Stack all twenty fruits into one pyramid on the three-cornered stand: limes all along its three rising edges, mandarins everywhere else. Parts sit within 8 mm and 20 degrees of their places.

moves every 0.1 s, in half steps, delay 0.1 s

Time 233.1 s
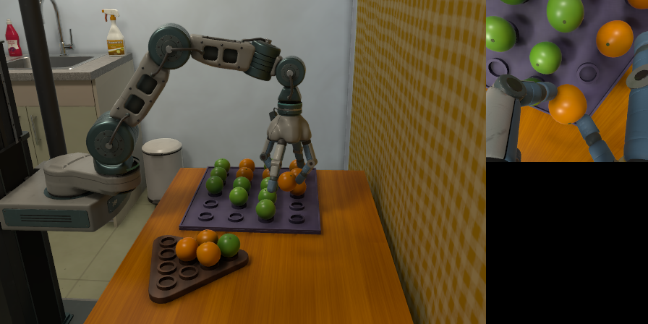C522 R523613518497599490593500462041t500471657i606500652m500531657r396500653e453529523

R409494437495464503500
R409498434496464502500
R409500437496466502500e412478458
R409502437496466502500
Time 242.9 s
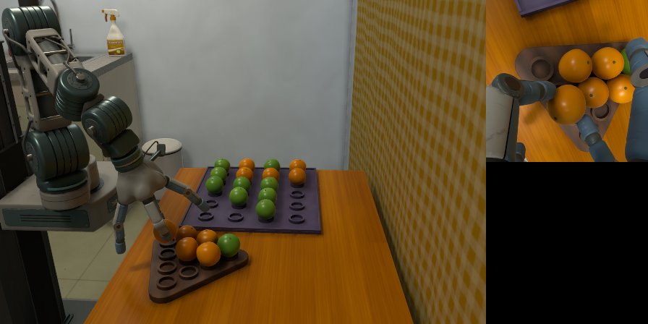C522 R456619469529595510533500405042t500469657i597500656m500531657r403500655e392519502

R500514500
R500526500
R500532500
R499528502
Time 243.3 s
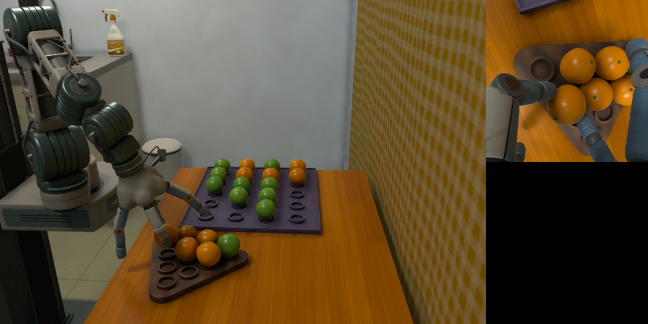C522 R456623469529595510533500406042t500469657i597500656m500531657r403500656e394519500

R499522502
R500516500t500504499m500493498e503500487
R500508500t500501500m500498500e498500490
R500502500t500499500m500501500
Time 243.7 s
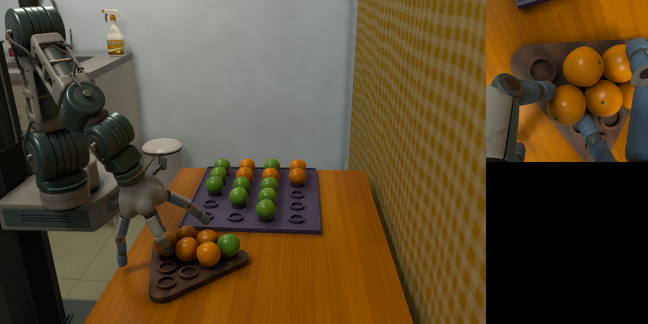C522 R456627469529595510533500405043t500469657i597500656m500531657r403500656e395519498

Rt500497500m500503500
Rt500495500m500505500
Rt500494500i512500493m500506500r488500494
Ri515500492r482500490
